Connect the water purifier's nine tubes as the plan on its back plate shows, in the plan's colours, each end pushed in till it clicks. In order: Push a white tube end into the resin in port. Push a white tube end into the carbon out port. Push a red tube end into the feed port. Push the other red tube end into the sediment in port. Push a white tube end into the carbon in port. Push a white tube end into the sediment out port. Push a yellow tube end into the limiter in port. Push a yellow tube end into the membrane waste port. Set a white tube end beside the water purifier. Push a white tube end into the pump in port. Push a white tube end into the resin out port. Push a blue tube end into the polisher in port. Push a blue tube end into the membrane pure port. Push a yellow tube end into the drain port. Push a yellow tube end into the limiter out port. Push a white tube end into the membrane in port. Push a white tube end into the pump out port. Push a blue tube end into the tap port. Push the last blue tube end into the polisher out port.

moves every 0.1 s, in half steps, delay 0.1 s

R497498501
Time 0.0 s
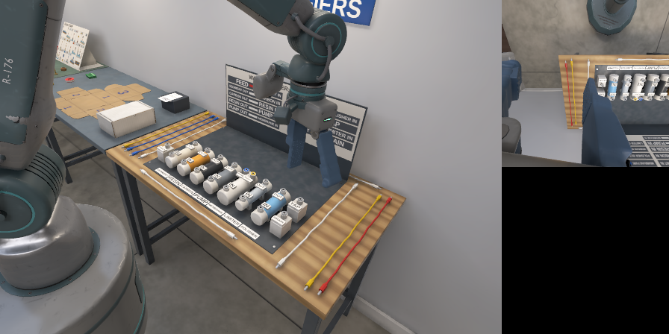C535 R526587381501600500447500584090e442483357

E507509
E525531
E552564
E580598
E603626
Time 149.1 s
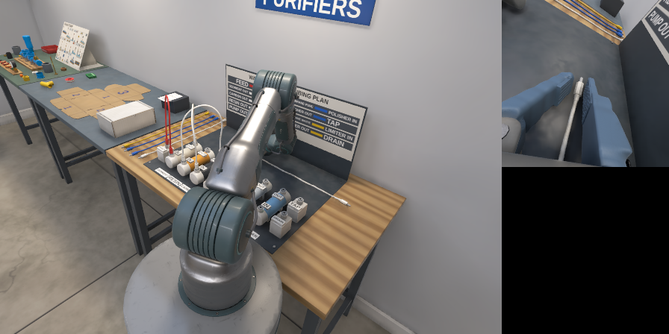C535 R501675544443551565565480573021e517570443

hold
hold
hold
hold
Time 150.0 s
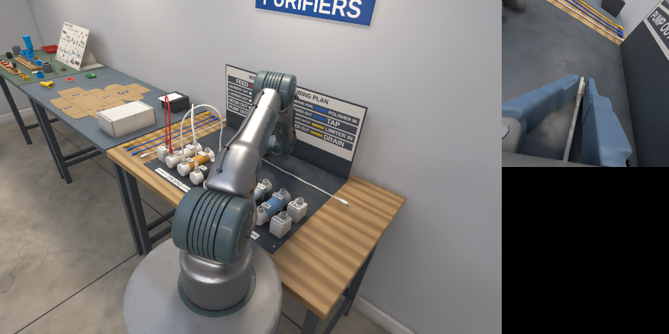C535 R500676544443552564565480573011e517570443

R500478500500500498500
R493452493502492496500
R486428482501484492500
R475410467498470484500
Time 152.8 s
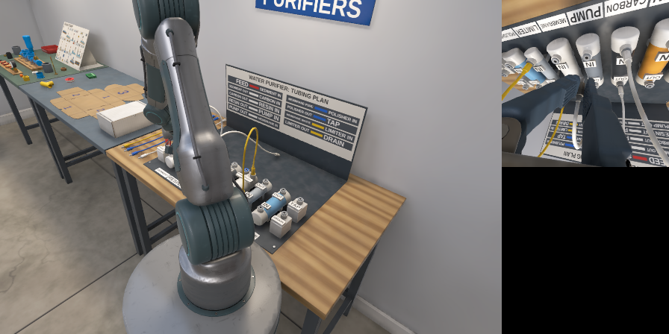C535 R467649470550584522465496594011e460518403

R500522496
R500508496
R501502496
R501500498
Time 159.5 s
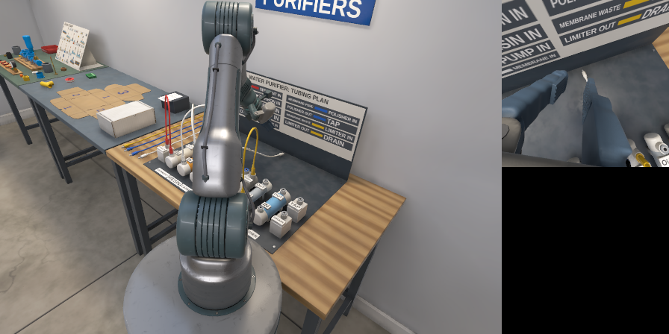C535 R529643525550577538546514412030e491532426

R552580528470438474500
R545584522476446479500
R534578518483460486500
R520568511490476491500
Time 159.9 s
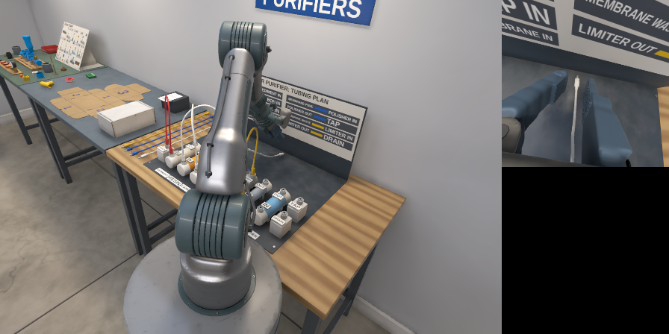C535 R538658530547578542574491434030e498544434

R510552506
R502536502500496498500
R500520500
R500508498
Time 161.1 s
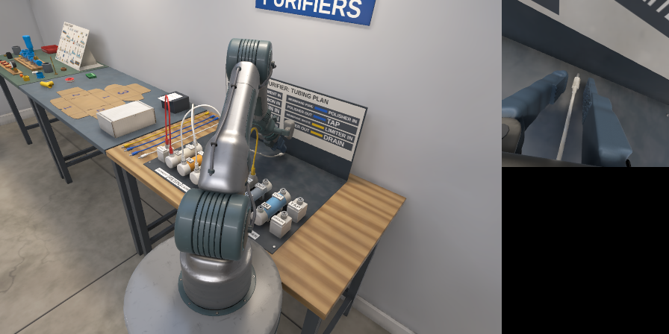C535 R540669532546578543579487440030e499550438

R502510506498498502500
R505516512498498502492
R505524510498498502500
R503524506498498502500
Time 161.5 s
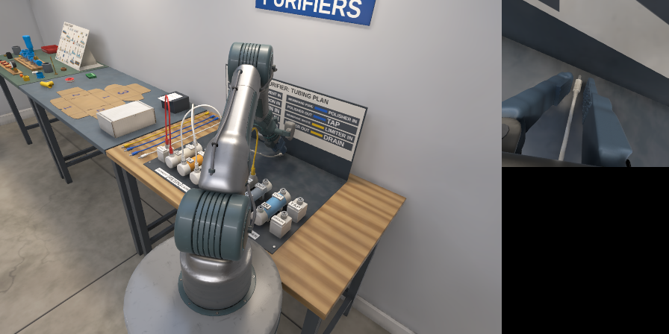C535 R541673534544579542579487441022e501554440

R500520502
R500518498
R499512496
R500504498
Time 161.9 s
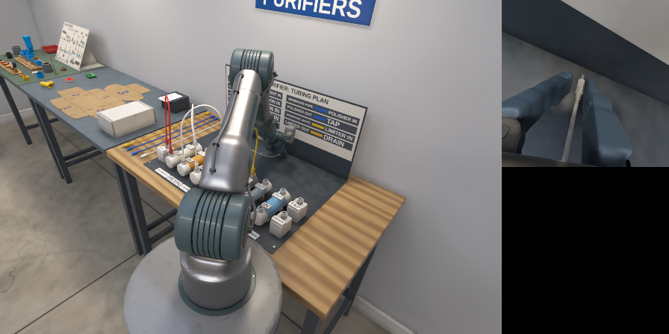C535 R541677535544579542580487441022e501557442

hold
hold
hold
R500502498502500500478
hold
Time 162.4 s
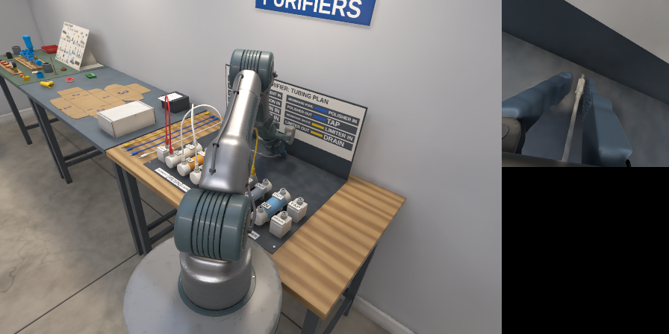C535 R541677535544579542580487441022e501557442

hold
hold
hold
hold
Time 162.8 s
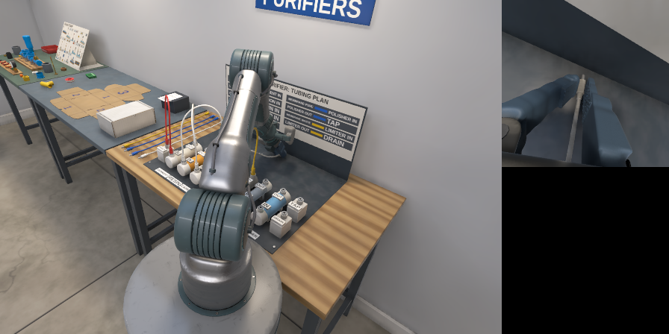C535 R541677535544579543580487441012e501557442

hold
R500498498
R500490498
R500476498
R497452496500502500500
R491434495498508500500
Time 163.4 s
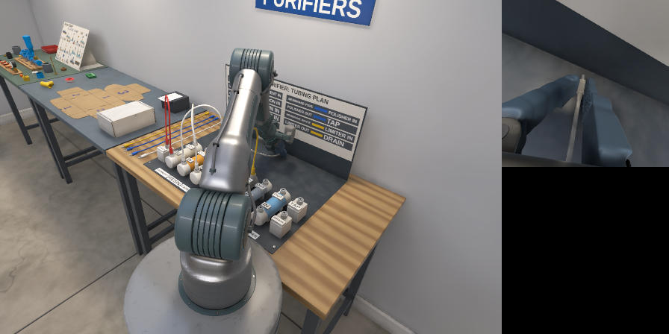C535 R541674535544579543580488441012e501554440

R472420490496518503500
R451412484493526507500
R429414477489534515500
R413422470484538522500
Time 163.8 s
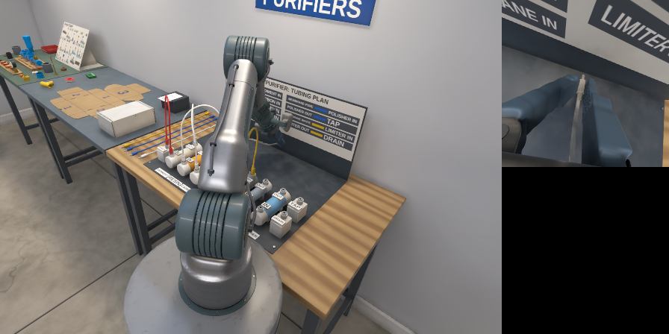C535 R533656532546583532569489429012e494545436

R403434470482538528500
R395442469479536535500
R392450470476532540500
R387454470472526546500
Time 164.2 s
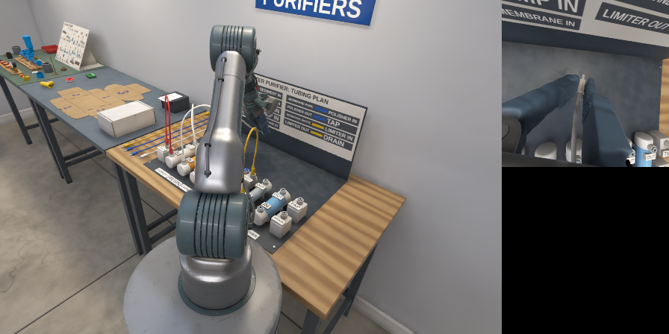C535 R515645527534593513554492416012e488542434

R380458469472518550500
R374460470471512553500
R370470471469504556500
R369482471468498558500
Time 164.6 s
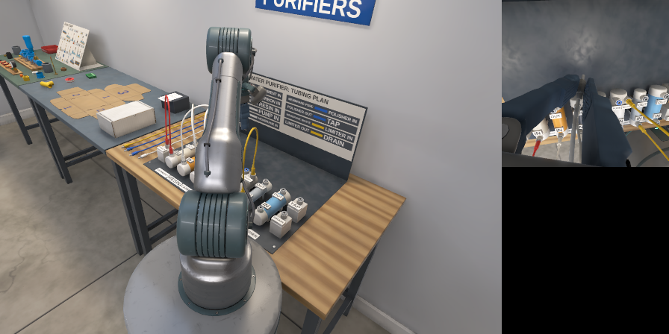C535 R491637522501600492547492412012e487546437

R375500474471494557500
R386516475475492555500
R411534479481490545500
R437544483485492533500
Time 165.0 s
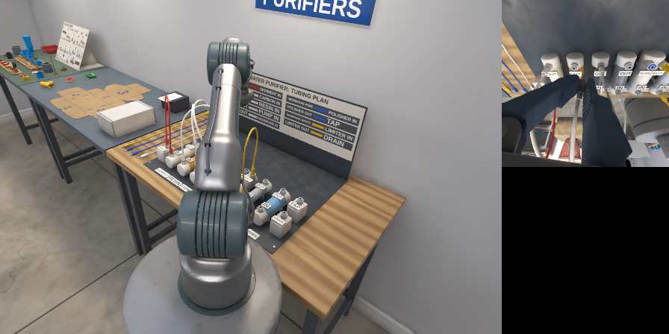C535 R466639517466590472554494416012e487558443

R465548488491496520500
R484544491
R496532495
R498520496
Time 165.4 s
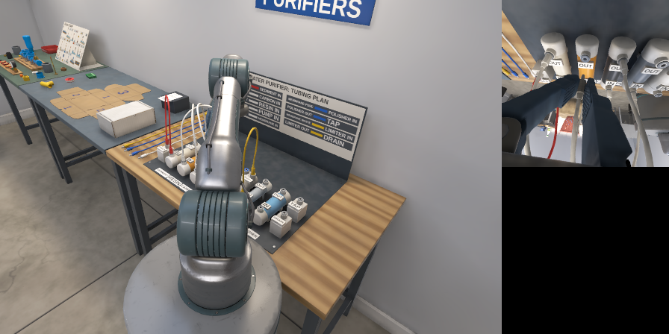C535 R460649516456583466557497418012e487565447

R500510497500500500500
hold
hold
hold
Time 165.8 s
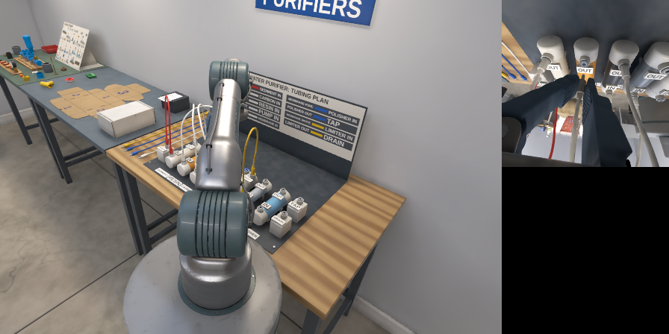C535 R460651516456583466557497418012e487566447

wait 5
R500502497503500500500
R498508499
R497512500504500498500
R499516502504500498500
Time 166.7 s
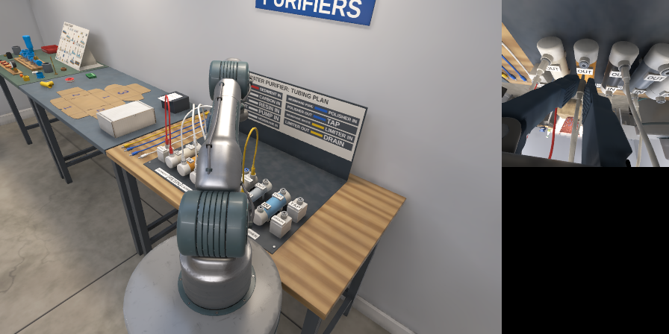C535 R460652516457584467557497418012e486566447

R500520500
R500520497
R500520497
R500520497
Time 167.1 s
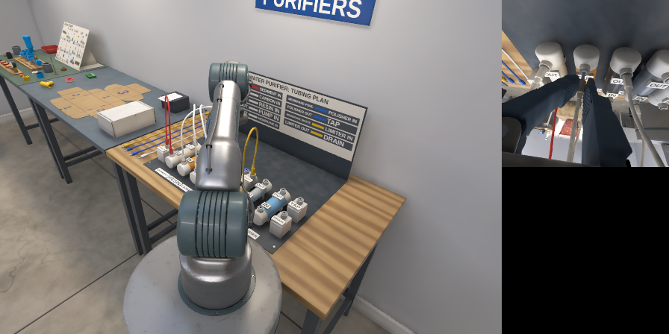C535 R460657516457585468557498418012e486568448

R500522497
R498528499
R498534499
R498540499
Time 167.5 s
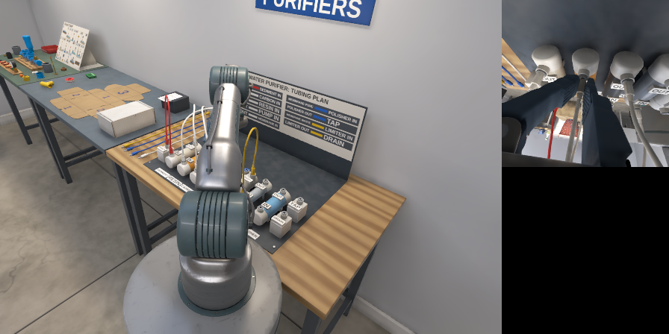C535 R460659516457584468557498418012e487571449

R498540499
R498530499
R498518499
R498504499
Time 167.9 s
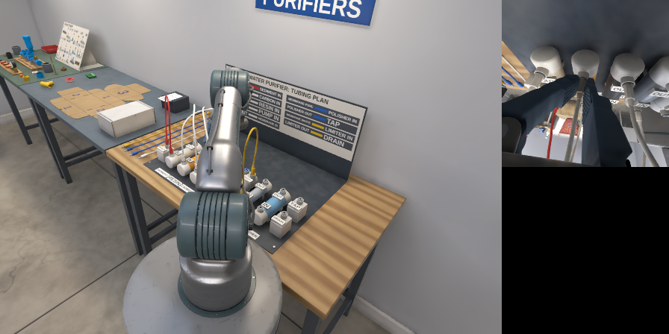C535 R460660516456584467558499418012e487572449

R498498499
R498492499
hold
R498490499
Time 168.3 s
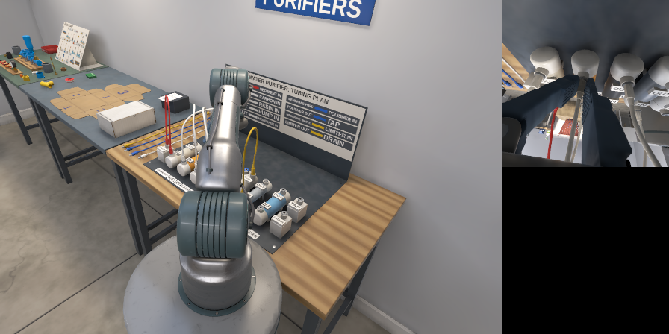C535 R460660516457584467557497418012e486571449

hold
hold
R498490499503500500518
hold
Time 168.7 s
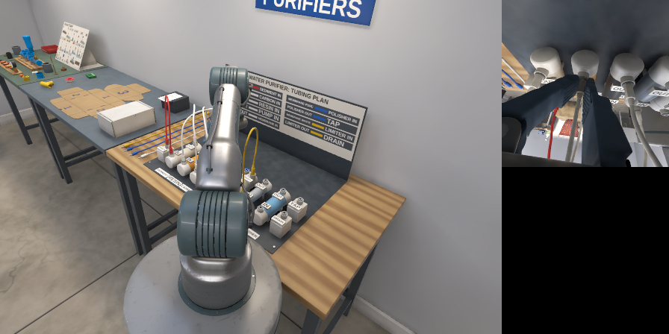C535 R460660516457584468557497418012e486570448

hold
R498494499
hold
R501494498
R506490499
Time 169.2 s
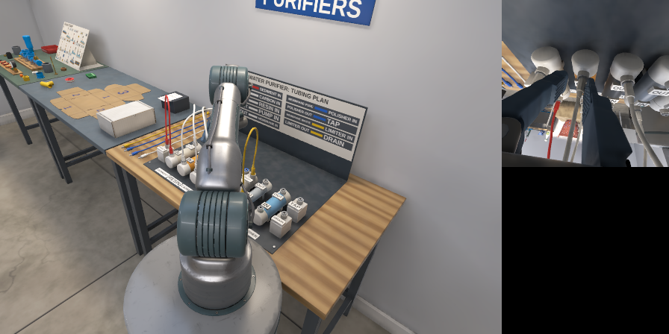C535 R460660516458585468557498418030e486569448

R514484500
R524474505
R531464512
R535450517
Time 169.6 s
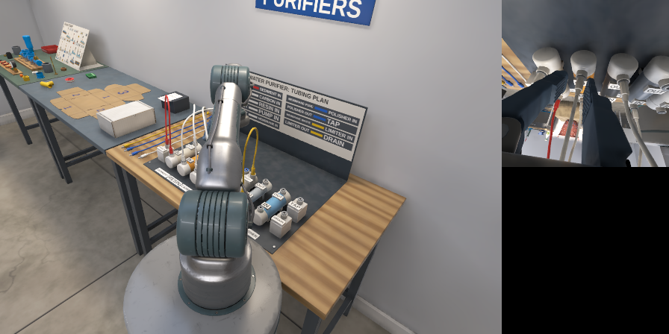C535 R463656518457585468557498418030e489569448

R533434519504500498500
R526410516508500499500
R516388509513500499500
R507370505516500499500
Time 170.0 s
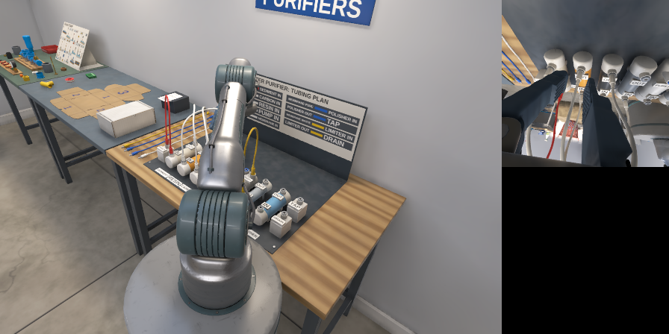C535 R470638522458587473557502418030e491564446

R500358500518500498500
R495356497521500498500
R493356496523500499500
R490364493522500500500
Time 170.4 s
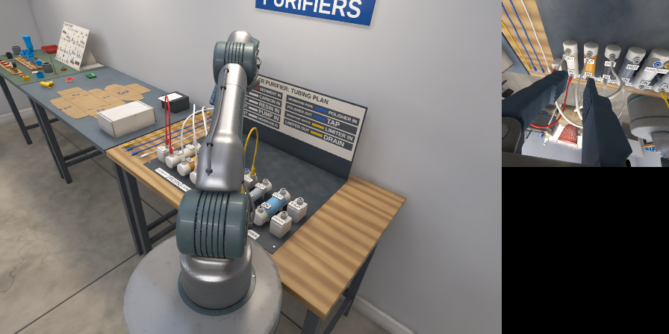C535 R470613522459590484557511419030e490546436

R489374495522500500500
R490402494519500500500
R493436493513500501500
R496468495
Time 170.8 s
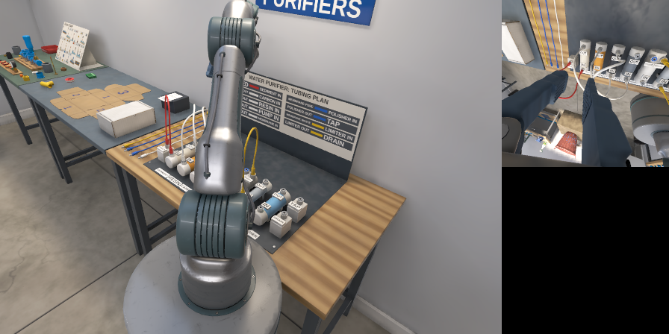C535 R468589522459591498557524421030e489535428

hold
R499496497
hold
hold
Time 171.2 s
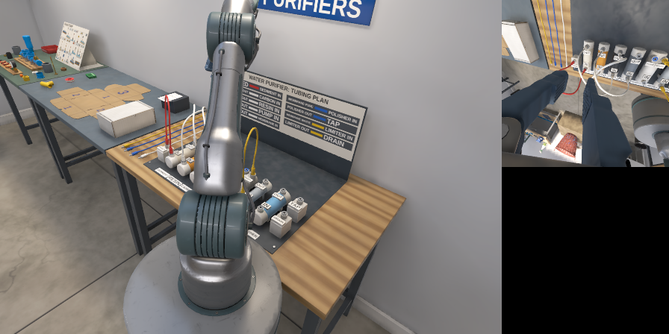C535 R467588522459591498557524422030e489535428

hold
hold
B499504500
B496510500
B493518500
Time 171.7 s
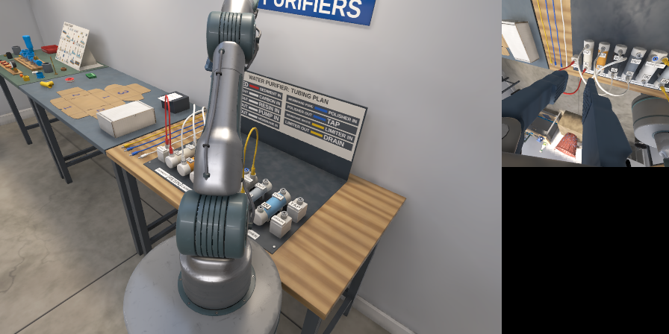C535 R466588523459591498557524421030e488535429

B489526500
B487534500
B484540500
B482546500
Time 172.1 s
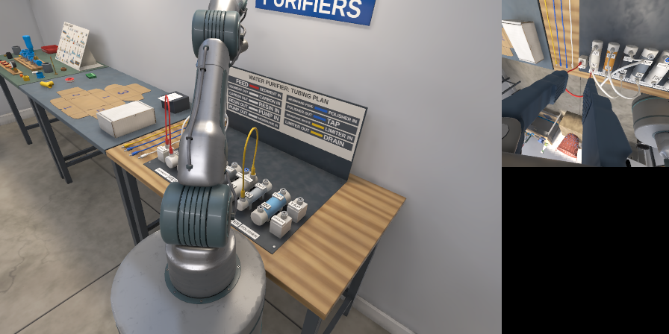C535 R455588531459591498557524422030e476535437

B479552500
B477558501
B476562501
B475565501
